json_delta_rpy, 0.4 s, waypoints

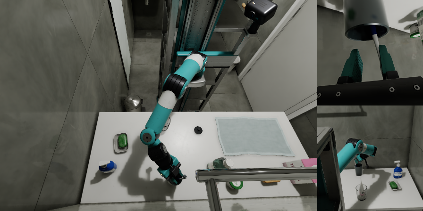R 842 -272 149, 49 49 -72, -70 71 0, 33. Camera 890 -394 915, -51 7 -86, 6 100 4

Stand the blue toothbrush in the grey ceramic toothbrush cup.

{"arm": {"position": {"x": -32.6, "y": -31.8, "z": 57.5}, "grip": 0.77}}
